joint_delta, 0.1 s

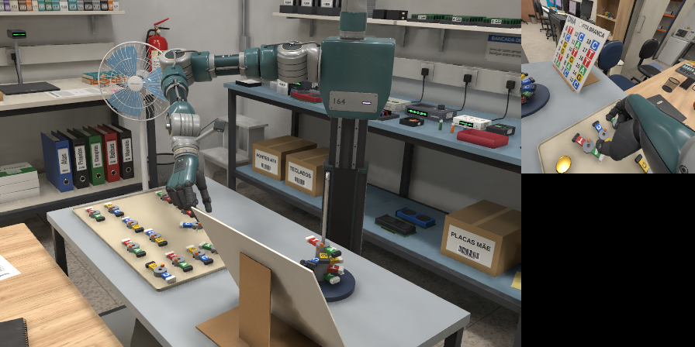R joints 68 82 -88 109 73 -28 47, 514 -289 962, 4 41 -91, 100 -8 1, 24, tips 15 20 125, 15 74 125, 6 43 74, -10 40 66, -21 39 59. Torso joints 763. Base. Camera 1581 106 1457, -92 -22 -33, -24 97 2

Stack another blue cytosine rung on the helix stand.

R477554499440715535251499t500500500i500500500m500500500r500500500l500500499 B500500500
